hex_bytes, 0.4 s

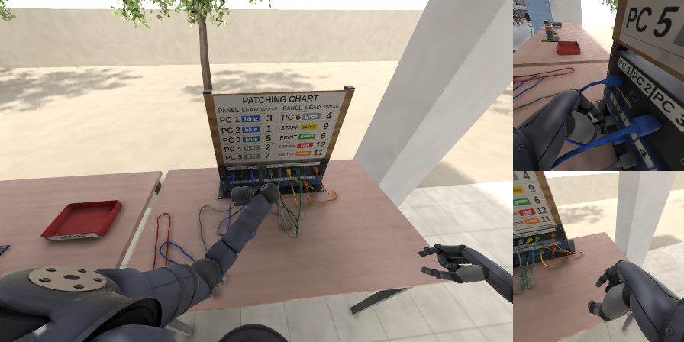R 446 476 174, -57 77 30, 47 0 88, 17, tips 15 24 124, 15 70 125, 6 43 74, -10 40 66, -21 39 60. L -72 592 516, -6 76 65, 100 0 10, 0, tips 14 -38 124, 16 -55 126, 6 -44 72, -10 -40 65, -21 -39 58. Base. Head 20 42. Camera 1470, 0 67 74, 100 0 0

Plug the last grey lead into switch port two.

800800800800800800D2F8008008008008008008008008008008008008008008008A484387D800800800FF580B7C27DC80D83E7D88007FF7DE8018007DF8007EC7EA7FC800802800800
